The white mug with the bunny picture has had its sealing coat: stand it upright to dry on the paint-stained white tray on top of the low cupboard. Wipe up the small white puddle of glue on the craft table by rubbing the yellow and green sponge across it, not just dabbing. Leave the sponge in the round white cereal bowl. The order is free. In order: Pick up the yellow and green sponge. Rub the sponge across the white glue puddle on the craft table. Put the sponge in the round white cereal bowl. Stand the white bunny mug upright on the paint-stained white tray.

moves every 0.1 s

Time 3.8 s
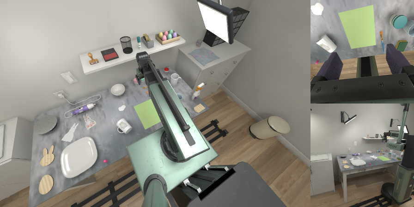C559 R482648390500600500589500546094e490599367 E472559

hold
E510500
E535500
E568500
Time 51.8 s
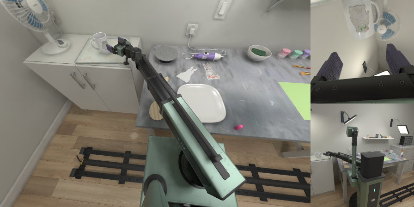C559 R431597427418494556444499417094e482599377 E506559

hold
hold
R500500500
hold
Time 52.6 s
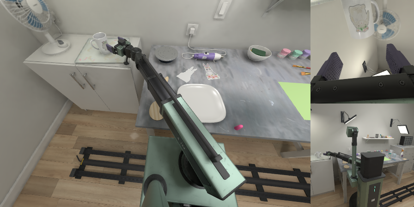C559 R431597427418494556444499417094e482599377 E506559

hold
hold
hold
hold
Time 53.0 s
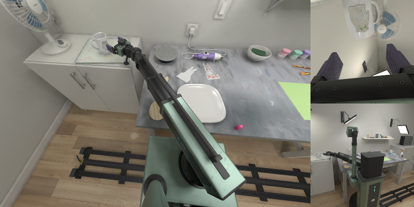C559 R431597427418494556444499417094e482599377 E506559

hold
hold
hold
hold
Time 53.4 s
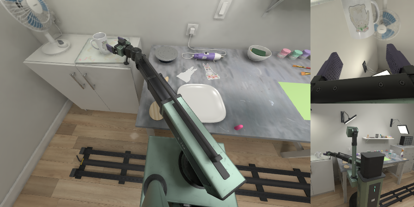C559 R431597427418494556444499417094e482599377 E506559

done
